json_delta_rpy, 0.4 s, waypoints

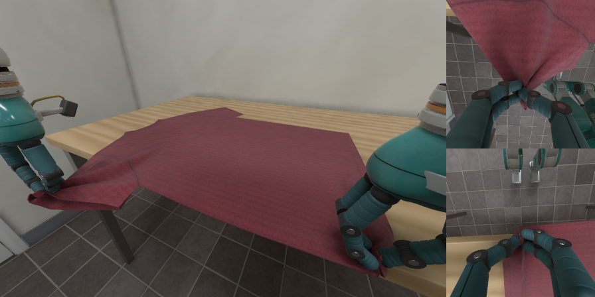R 356 -74 27, 0 0 -100, 0 100 0, 0, tips 0 -9 142, 12 9 144, -12 9 144. L 249 397 31, -1 -1 -100, 0 -100 1, 0, tips 0 5 141, 12 -6 144, -12 -6 144. Base. Head 26 29. Camera 187 40 217, 79 38 -48, 43 -90 0

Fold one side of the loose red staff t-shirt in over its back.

{"right": {"position": {"x": -23.4, "y": 1.1, "z": 0.1}, "rotation": {"roll": 0.0, "pitch": 0.2, "yaw": 0.0}, "thumb": {"thumb_x": 0.0, "thumb_y": 21.8, "thumb_z": -12.8}, "index": {"index_x": 0.0, "index_y": -17.9, "index_z": -8.5}, "middle": {"middle_x": 0.0, "middle_y": -17.6, "middle_z": -8.4}}, "left": {"position": {"x": -24.2, "y": 0.8, "z": 0.1}, "rotation": {"roll": 0.0, "pitch": 0.0, "yaw": 0.2}, "thumb": {"thumb_x": 0.0, "thumb_y": -19.4, "thumb_z": -12.1}, "index": {"index_x": 0.0, "index_y": 17.6, "index_z": -9.2}, "middle": {"middle_x": 0.0, "middle_y": 17.8, "middle_z": -9.3}}, "base": {"forward": 0.2, "left": 0.0, "turn_left": 0.0}}
